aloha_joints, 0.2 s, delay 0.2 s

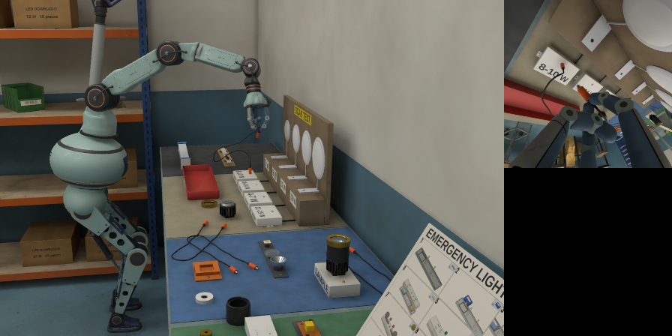R joints 24 45 52 -17 65 62, 592 -348 217, 3 -36 -93, 19 -91 36, 17, tips 0 28 102, 9 6 146, -8 6 146. Torso joints 251. Base. Camera 150 -2482 673, 18 94 -27, 98 -19 0
[0.412, 0.788, 0.911, -0.294, 1.133, 1.075, 0.12, 0.000, 0.028, 0.102, 0.009, 0.006, 0.146, -0.008, 0.006, 0.146, 0.251, 0.000, 0.000, 0.000]

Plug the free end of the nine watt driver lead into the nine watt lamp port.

[0.495, 0.820, 1.046, -0.497, 0.562, 0.785, 0.01, 0.000, 0.028, 0.102, 0.000, 0.004, 0.142, 0.000, 0.006, 0.142, 0.251, 0.000, 0.000, 0.000]
